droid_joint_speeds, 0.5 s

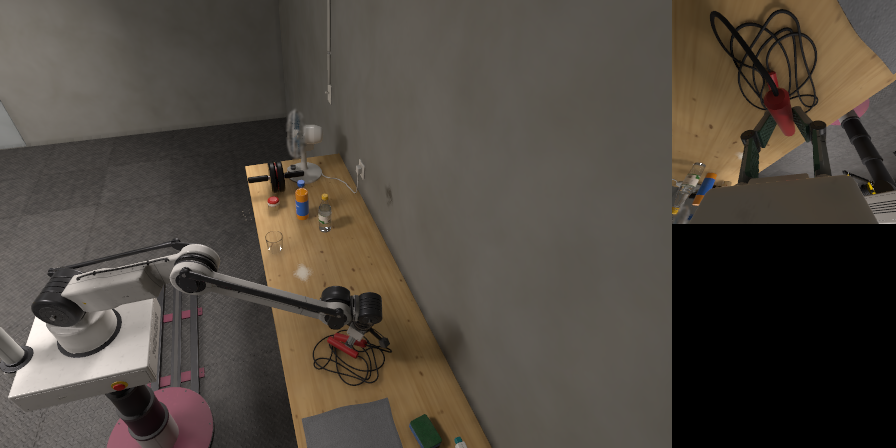R joints 107 71 111 10 100 29, -184 -839 1023, 21 12 -97, -69 72 -6, 26. Torso joints 492. Base. Camera -886 -572 2241, 71 -20 -67, -26 -96 1

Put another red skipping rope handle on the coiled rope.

[0.12, 0.01, 0.43, 0.48, 0.11, 0.75, 1.00, 0.000, 0.000, 0.000, 0.000]
